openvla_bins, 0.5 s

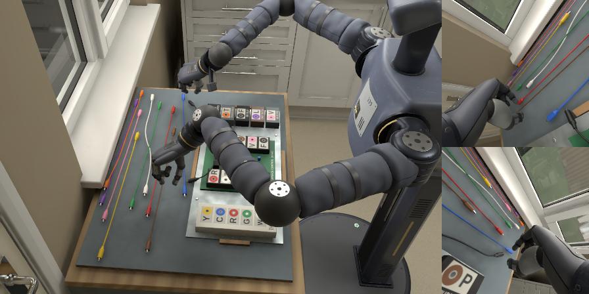R -103 -195 1447, 2 40 91, -100 -6 5, 10, tips 15 29 125, 16 65 126, 6 44 74, -10 40 66, -21 39 60. L -145 92 1145, -3 90 44, 100 6 -5, 10, tips 15 -29 124, 15 -64 125, 7 -44 75, -10 -40 66, -22 -39 60. Base. Camera 977, 1 -70 -71

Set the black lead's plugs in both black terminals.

129 123 127 130 128 130 26 128 128 128 128 128 128 128 128 128 128 128 128 128 128 128 127 127 133 123 128 128 26 128 128 128 128 128 128 128 128 128 128 128 128 128 128 128 128 128 128
